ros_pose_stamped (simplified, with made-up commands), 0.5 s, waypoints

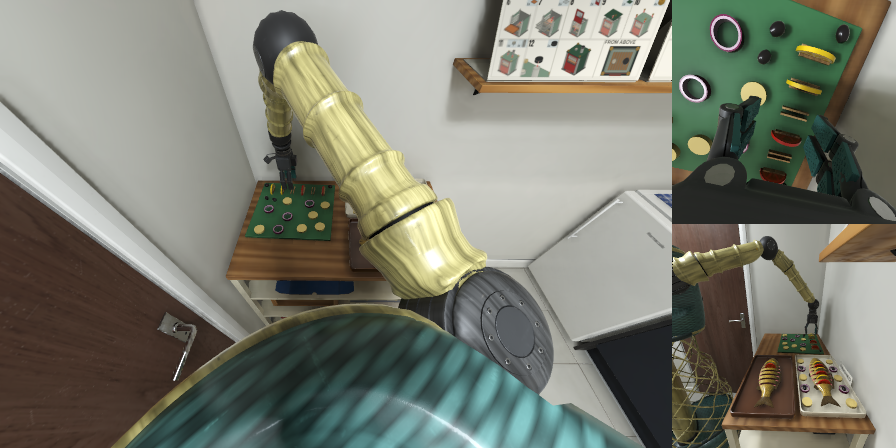R 882 -422 95, 0 0 -100, 73 -68 0, 68. Base. Head -40 50. Camera 109 -50 789, 49 -41 -77, -65 -76 0
pose: {position: {x: 0.8823, y: -0.4221, z: 0.0945}, orientation: {x: -0.918, y: -0.397, z: -0.001, w: 0.000}}
gripper: {position: 0.0681}
base: {forward: 0.0000, left: 0.0000, turn_left: 0.000}
head: {pan: -0.703, tilt: 0.881}

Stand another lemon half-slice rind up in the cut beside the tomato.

pose: {position: {x: 0.9186, y: -0.4130, z: 0.0686}, orientation: {x: -0.918, y: -0.397, z: -0.005, w: -0.002}}
base: {forward: 0.0001, left: 0.0000, turn_left: 0.000}
